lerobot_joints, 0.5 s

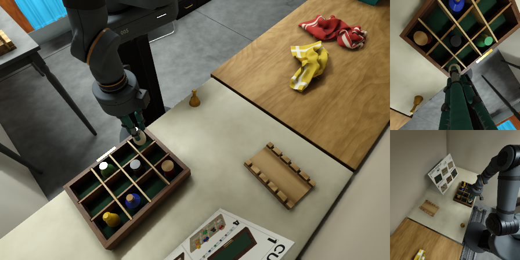R joints -31 82 37 129 -4 17 -63, 379 -149 111, 0 0 -100, 14 -99 0, 27. Torso joints 816. Base. Camera 780 -206 672, -45 30 -84, 59 80 -3
{"j1.pos": -30.5, "j2.pos": 81.8, "j3.pos": 36.5, "j4.pos": 128.8, "j5.pos": -4.4, "j6.pos": 16.7, "j7.pos": -63.4, "grip.pos": 21, "t1.pos": 815.7, "forward.pos": 0.0, "left.pos": 0.0, "turn_left.pos": 0.0}

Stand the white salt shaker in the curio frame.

{"j1.pos": -31.5, "j2.pos": 82.9, "j3.pos": 44.8, "j4.pos": 127.4, "j5.pos": -2.5, "j6.pos": 8.8, "j7.pos": -61.4, "grip.pos": 0, "t1.pos": 815.7, "forward.pos": -0.1, "left.pos": 0.0, "turn_left.pos": 0.0}
